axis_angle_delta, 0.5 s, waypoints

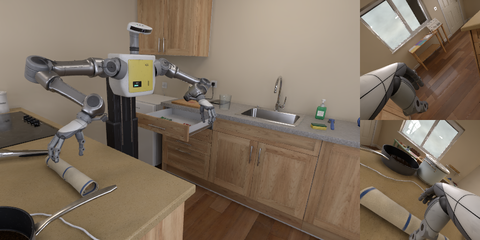R 450 -658 1005, 0 -13 -99, 1 -99 13, 85, tips 10 0 134, 25 101 136, 6 102 135, -11 102 132. L 562 181 1002, 14 -2 -99, -97 18 -14, 38, tips 14 -24 134, 25 -78 135, 6 -78 135, -11 -79 131. Base. Camera 1276 -986 1400, -60 75 -28, 77 64 4

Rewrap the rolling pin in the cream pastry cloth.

right position: 0.8 -0.4 -4.3; rotation: 1.00 -0.02 0.04 1.5; thumb: 0.0 0.0 0.0; index: 0.0 0.0 0.0; middle: 0.0 0.0 0.0; ring: 0.0 0.0 0.0
left position: -0.1 0.0 0.0; rotation: -0.99 -0.10 0.14 0.1; gripper: 3.8; thumb: 0.0 0.0 0.0; index: 0.0 0.0 0.0; middle: 0.0 0.0 0.0
base: 0.0 0.0 0.0
